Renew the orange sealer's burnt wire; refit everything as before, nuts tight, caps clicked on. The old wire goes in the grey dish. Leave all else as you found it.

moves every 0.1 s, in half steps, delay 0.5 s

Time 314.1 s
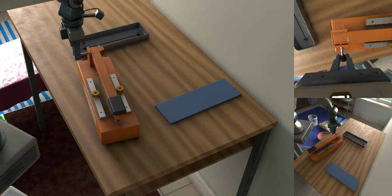C543 R450703517501600500533500405019e407588468

R505502506
R508502506
R511502506
R511502506
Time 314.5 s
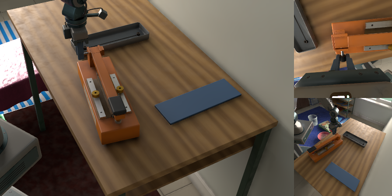C543 R452703518501600500533500405019e407588468

R511502506
R511502506
hold
R504500505
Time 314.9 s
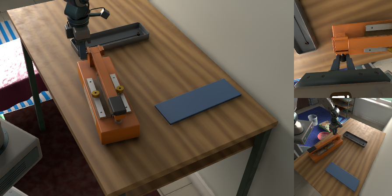C543 R454703519501600500532499405019e408589469

hold
hold
R501504502500500500500
hold
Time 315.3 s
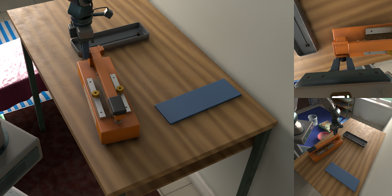C543 R456703520501600499532499405019e409589470

hold
hold
hold
hold
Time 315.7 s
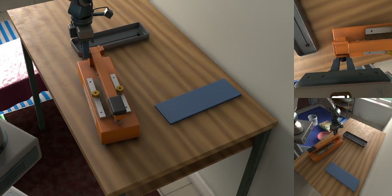C543 R456703520500600500532499405019e409590470

hold
hold
R500504503500500500515
hold
hold
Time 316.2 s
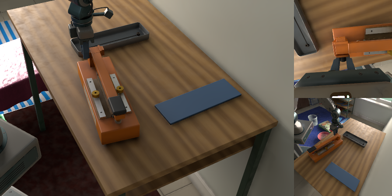C543 R456703520500600500532499405019e409590470

R500502503
hold
hold
R501494504
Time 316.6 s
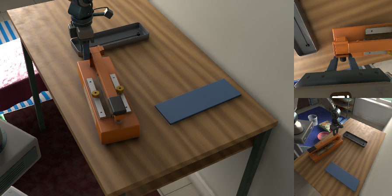C543 R456703520500600500532500405034e410590470

R502484506
R501466504
R494448502
R483434499
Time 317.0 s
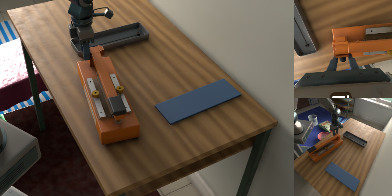C543 R456703519500600500532500405034e410590470

R469432495
R465444493
R474458494
R483474496
